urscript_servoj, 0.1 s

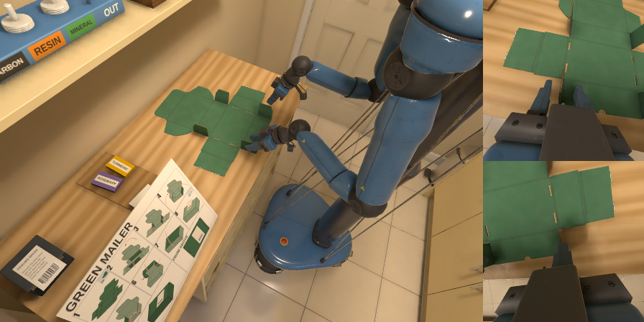R joints -15 -17 122 -5 -85 13, 402 -149 94, 37 1 -93, 3 -100 0, 0. L joints -40 -23 112 -34 -57 52, 398 85 61, 71 2 -71, 3 -100 0, 45. Torso joints 825. Base. Camera 246 745 889, 15 -55 -82, -92 -38 9
servoj([-0.2644, -0.2898, 2.1351, -0.0884, -1.4767, 0.2216]) # right
rq_move(255) # right
servoj([-0.7008, -0.4028, 1.9572, -0.5953, -1.0010, 0.9145]) # left
rq_move(132) # left
set_torso([0.825])
set_base([0.000, 0.000, 0.0000])

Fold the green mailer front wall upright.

servoj([-0.2658, -0.2900, 2.1353, -0.0891, -1.4768, 0.2228]) # right
rq_move(254) # right
servoj([-0.6666, -0.3688, 1.8965, -0.5846, -0.9604, 0.8967]) # left
set_base([0.000, 0.000, 0.0001])
